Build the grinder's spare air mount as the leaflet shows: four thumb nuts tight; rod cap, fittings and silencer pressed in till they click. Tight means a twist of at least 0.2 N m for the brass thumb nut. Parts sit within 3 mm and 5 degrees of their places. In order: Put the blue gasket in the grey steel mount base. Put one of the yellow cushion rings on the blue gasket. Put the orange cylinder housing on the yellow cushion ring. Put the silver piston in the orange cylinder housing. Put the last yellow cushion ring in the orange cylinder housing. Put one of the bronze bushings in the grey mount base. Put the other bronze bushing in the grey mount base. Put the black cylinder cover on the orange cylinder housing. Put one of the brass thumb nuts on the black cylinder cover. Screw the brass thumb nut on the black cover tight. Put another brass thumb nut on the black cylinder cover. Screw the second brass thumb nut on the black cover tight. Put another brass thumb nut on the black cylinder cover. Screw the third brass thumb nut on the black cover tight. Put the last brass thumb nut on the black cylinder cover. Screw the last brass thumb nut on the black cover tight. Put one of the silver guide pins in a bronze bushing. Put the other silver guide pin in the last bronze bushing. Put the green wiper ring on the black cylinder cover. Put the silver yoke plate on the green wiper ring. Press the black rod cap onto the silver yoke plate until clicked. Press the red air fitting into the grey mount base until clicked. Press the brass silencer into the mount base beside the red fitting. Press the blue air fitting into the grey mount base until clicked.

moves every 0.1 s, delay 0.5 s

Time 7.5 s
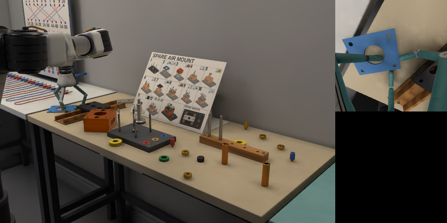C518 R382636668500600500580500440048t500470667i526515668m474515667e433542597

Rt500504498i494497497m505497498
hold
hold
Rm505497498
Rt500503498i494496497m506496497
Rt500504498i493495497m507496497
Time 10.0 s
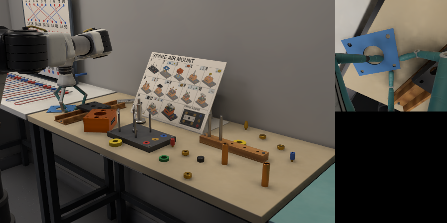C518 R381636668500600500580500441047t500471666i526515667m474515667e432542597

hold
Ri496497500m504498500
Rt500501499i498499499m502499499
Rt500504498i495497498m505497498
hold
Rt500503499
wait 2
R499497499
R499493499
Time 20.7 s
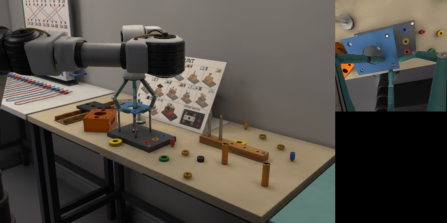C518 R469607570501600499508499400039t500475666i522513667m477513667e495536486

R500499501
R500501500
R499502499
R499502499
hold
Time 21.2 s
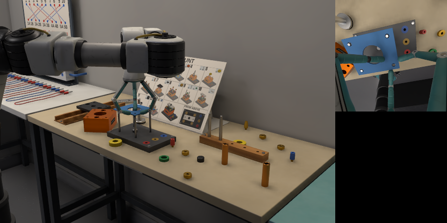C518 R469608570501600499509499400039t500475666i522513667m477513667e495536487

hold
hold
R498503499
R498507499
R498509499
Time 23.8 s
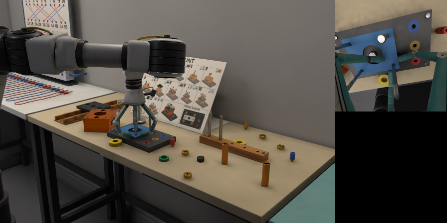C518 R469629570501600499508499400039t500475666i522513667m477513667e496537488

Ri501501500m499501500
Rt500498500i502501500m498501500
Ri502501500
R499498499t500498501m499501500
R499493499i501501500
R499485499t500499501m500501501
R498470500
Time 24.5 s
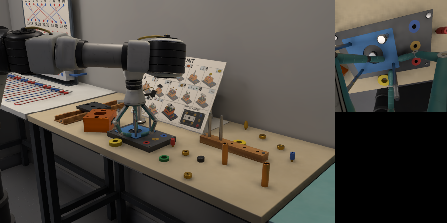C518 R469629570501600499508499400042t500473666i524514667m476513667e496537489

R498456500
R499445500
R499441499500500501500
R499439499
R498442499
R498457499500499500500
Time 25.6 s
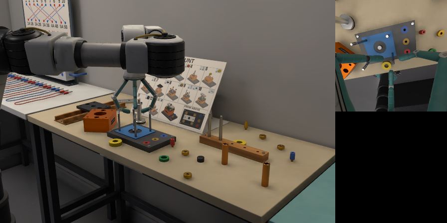C518 R469602570500600500508500400045t500472667i525515667m475515668e495535486

Rt500499501i500500501
Rt500491510i506504510m493504509
Rt500470525i524514525m476514525
Rt500449528i544525529m456525529
Rt500452519i547527519m453527519
hold
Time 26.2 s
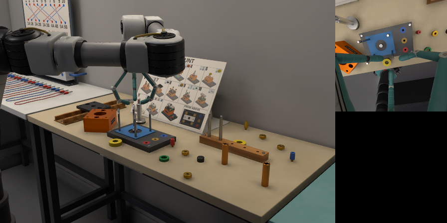C518 R469598570500600500509500400045t500471668i525515667m475515668e495535486

Rt500486500i512507500m488507500
hold
hold
R490491497500497500500t500503500i498499500m502499500
R480484494500495500500t500509500i493496500m507496500
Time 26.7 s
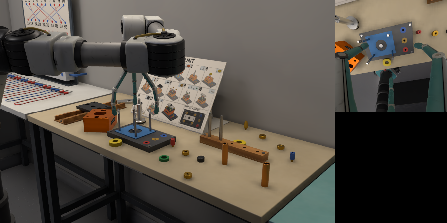C518 R469598570500600500509500400172t500410700i581547700m419547700e495535486

R472482492500492500500t500512500i490494500m510494500
R469485491500491500500t500512500i491495500m510494500
R468495490500490500500t500512500i491495500m510494500
R468505490500491500500t500512500i491495500m510494500
R472517491500492500500t500512500i491495500m510494500
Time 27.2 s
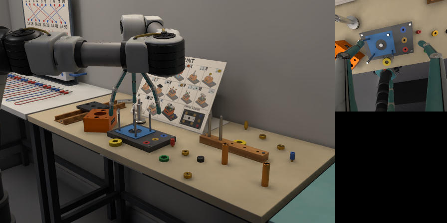C518 R467596570500600500511500401171t500409700i580546700m420546700e495535486

R477526493500494500500t500512500i491495500m510494500
R483533495500495500500t500512500i491495500m510494500
R488537496t500512500i491494500m510494500
R491540496t500512500i491494500m510494500
R494540497500498500500t500512500i491494500m510494500
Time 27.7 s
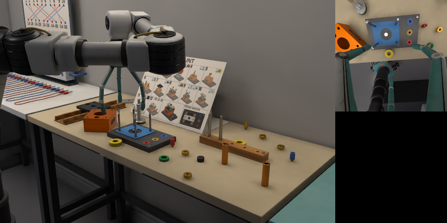C518 R456595566500600500523500403131t500430699i564537700m438536700e496534488

R496534498t500512500i490495500m510494500
R497527499t500512500i490495500m510494500
R498518499t500505500i490494500m510494500
R499511499t500504500i490494500m505498500
Ri496497500m504498500
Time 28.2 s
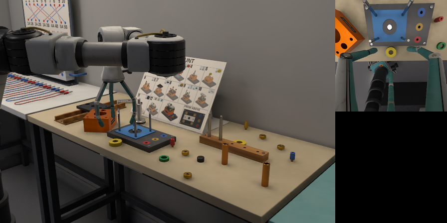C518 R451610565500600500528500404094t500450700i549528700m454526700e496536489

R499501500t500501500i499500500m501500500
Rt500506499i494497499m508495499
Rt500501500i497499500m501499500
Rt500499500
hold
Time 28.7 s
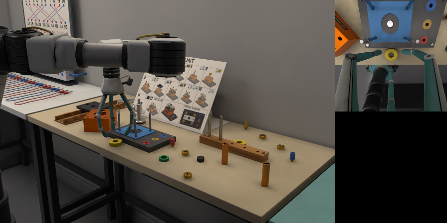C518 R451618565500600500529500404066t500462700i535520700m466520700e496537489

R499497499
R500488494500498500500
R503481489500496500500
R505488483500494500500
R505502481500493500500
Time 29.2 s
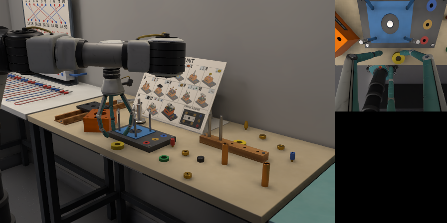C518 R451618565500600500529500404061t500463699i532519700m468518700e496537489

R503511485500494500500
R502511492
R500507496
hold
hold
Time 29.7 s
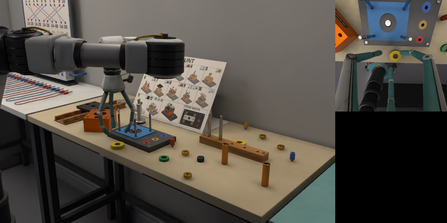C518 R452615561500600500534500406062t500463699i532519700m468518700e495537483

hold
hold
R499505497
R500511495
R500519495
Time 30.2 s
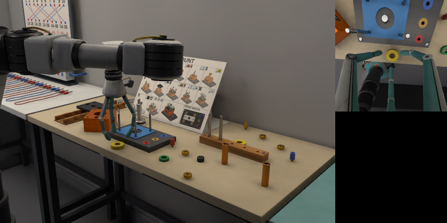C518 R453618558500600500537500407062t500463699i532519700m468518700e494537481

R500522497
R500519499
R499512499t500502500i497498500m503499500
R499506500t500508500i492495500m508496500
Rt500512500i489493500m511494500
Rt500512500i490494500m510494500
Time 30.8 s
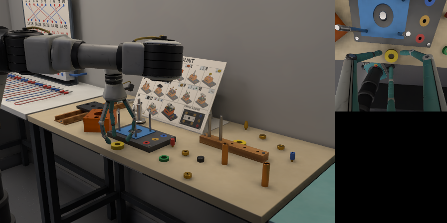C518 R453623557500600500537500407062t500463699i532519700m468518700e494537480

Rt500505500i495497500m505497500
Rt500505498i492495497m508495497
R499500499t500511496i484490494m516491494
Rt500517495i477487492m522487492
Ri478488492
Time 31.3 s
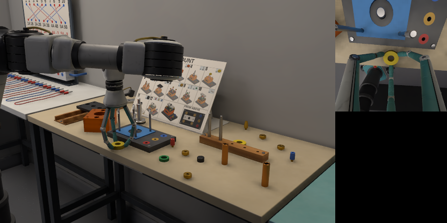C518 R453627557500600500537500407042t500472700i524514701m476514700e494537480

hold
hold
R498495500i480487493
R498488500
R499469501500497500500
R500449502500493500500
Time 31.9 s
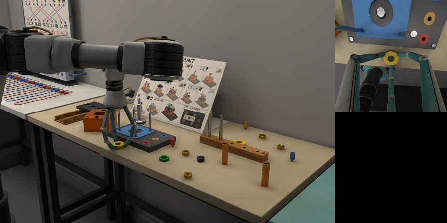C518 R453627557500600500537500407040t500473699i522513699m477513699e494537480

R502435505500490500500
R504429509500488500500
R508431517500487500500
R513438526499486500500
R520457539499485500500
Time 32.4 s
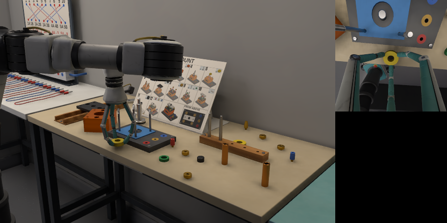C518 R453620558500600500539500408040t500473699i522513699m477513699e494537479

R525480549499486500500e508493540
R525509550500486500500
R523533544500486499500
R516552531501486499500e503504519
R510561520501488499500e502504511
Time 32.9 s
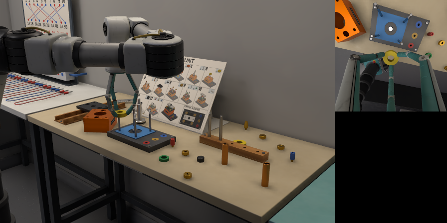C518 R458595565500600500555500416040t500473699i522513699m477513699e495534486

R505551510501491499500e500506504
R502534504e501505499
R500518500e500504497
R499509499i480486493e500502496
R499504499
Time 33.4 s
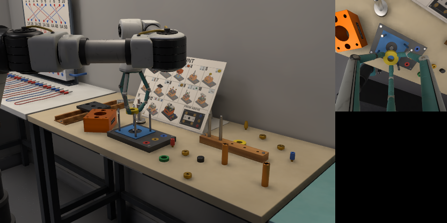C518 R466607582500600499570500428040t500473699i522513699m477513699e497534499

R498502499501500500500
hold
hold
hold
R498502500
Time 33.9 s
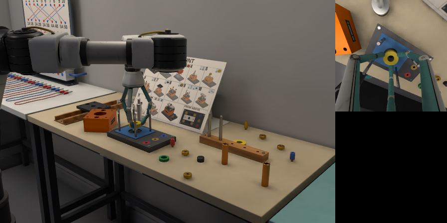C518 R467616583500600500573500431040t500473699i522513699m477513699e497535500

R498506500
R498509499
R498511499
R499511499
R499510499
R499507500
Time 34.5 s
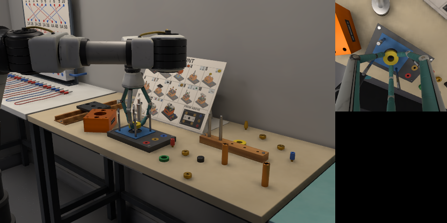C518 R467617583500600501573500431040t500473699i522513699m477513699e497536499

hold
Rm519487494
hold
hold
Rt500508498i490493497m510493497
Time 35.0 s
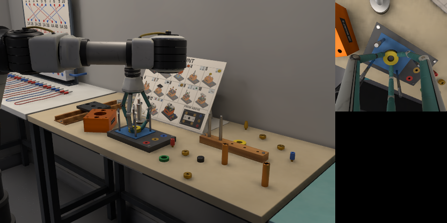C518 R467622583500600500573500431040t500473699i522513699m478513699e497536500

Rt500501500i500500501m501500500
Rt500499500i501500500m499500500
Rt500498500i502501500m499501500
R499502499t500498500i503501500m499501500
Rt500497500i504502500m498501500
Rt500494501i508504501m494503501
Rt500492501i509505501m493503501
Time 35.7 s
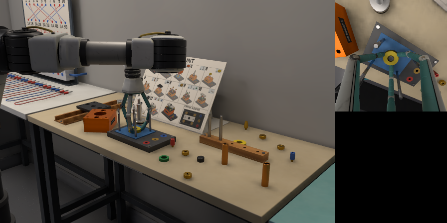C518 R467622583500600500573500431042t500472699i523513700m477514699e497536500

Rt500492500i509505501m492504501
Rt500494500i508505501m493503501
R493492499499497500500t500496501m494503502
R483475499499491500500t500500501i501500500m499500501
R467463499500486500500t500499500i499500500m499500500
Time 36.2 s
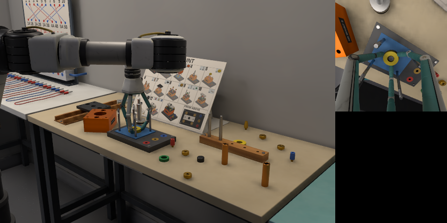C518 R467622583500600501573500431048t500468699i526515699m474516698e497536500

R451462499500483500500t500495500i504502500m496502500
R439470502500482500500t500489500i511507501m488507500e500489532
R434478507500482500500t500489500i512507500m487508500e498489544
R435482516500482500500m492505500
R438484527499481500500
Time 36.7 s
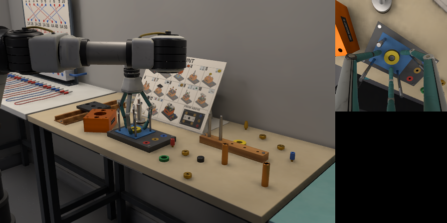C518 R464619583500600500576500435062t500461700i532519699m468518700e497536501

R446486540500481500500
R455487551500482500500
R463493556500482501500
R469502558500481501500
R476509548500483501500
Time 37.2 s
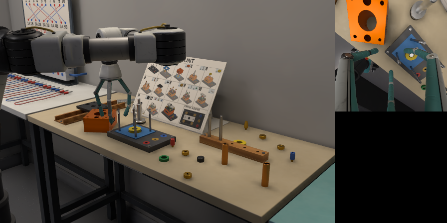C518 R441608586500600500589500455090t500449700i544526699m456526700e496531520

R484511531e487502528
R492508514
hold
hold
hold
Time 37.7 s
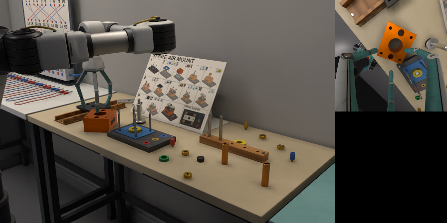C518 R425606606500600499598500479091t500448700i545526699m455526700e488530547

hold
hold
R498505499501499499500
R498512499
R497520499
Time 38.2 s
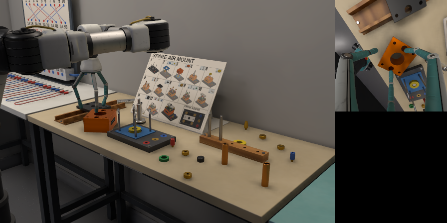C518 R423608612500600500599500486091t500448700i545526699m455526700e486530550

R498523499
R498519499
R499512499
R499506499
hold
hold
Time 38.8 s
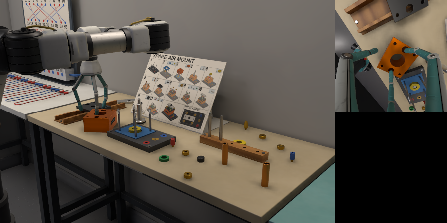C518 R423613612500600500599500487091t500448700i545526699m455526700e486532551

R499500500
Rt500505500i496497501m504498500
hold
Rt500505500i496497500m504498500
Rt500505500i496498500m500500499
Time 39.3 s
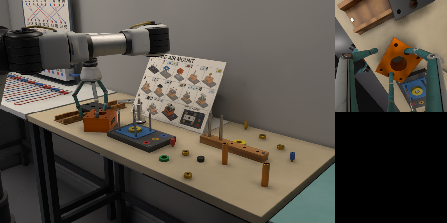C518 R423617612500600500599500487090t500448700i544525699m455526700e486534551

Rt500505500i500500499
Rt500505500
Rt500505500
Rt500505500m500500501
Rt500505500
Rt500505499
